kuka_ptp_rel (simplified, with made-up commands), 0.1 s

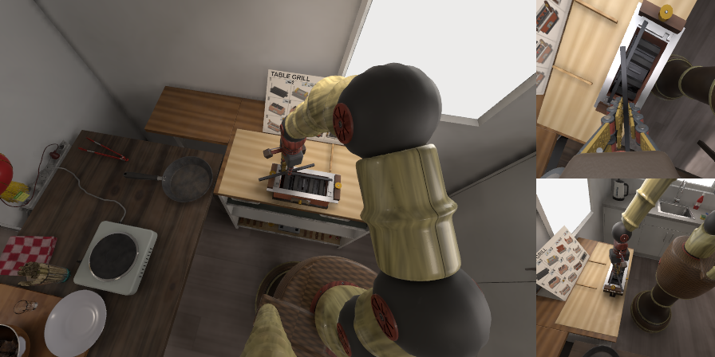R joints -35 15 40 96 0 29 87, 446 294 198, 0 0 -100, -79 -61 0, 10. Torso joints 417. Base. Camera 33 218 1045, 38 14 -91, 36 -93 0

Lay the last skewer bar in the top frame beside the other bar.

PTP_REL {A1 1.63, A2 -0.76, A3 0.86, A4 1.36, A5 0.56, A6 -1.64, A7 4.13}
GRIP(0.0)
